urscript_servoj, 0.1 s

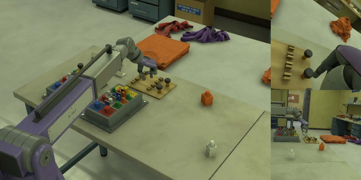R joints -33 92 189 -24 -64 43, 725 368 116, 0 0 -100, 100 -9 0, 8, tips 15 28 122, 15 67 123, 6 36 87, -9 31 79, -18 32 70. Torso joints 652. Base. Camera -58 -935 1115, 39 72 -58, 87 -50 -3
servoj([-0.5716, 1.6078, 0.189, -0.4271, -1.1090, 0.7542])
rq_move(232)
set_thumb([0.015, 0.028, 0.122])
set_index([0.015, 0.067, 0.123])
set_middle([0.006, 0.036, 0.087])
set_ring([-0.009, 0.031, 0.079])
set_little([-0.018, 0.032, 0.070])
set_torso([0.652])
set_base([0.000, 0.000, 0.0000])

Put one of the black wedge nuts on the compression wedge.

servoj([-0.5263, 1.6073, 0.194, -0.3124, -1.0329, 0.5301])
rq_move(233)
set_ring([-0.009, 0.031, 0.078])
set_little([-0.018, 0.032, 0.071])
set_base([0.000, 0.000, -0.0001])
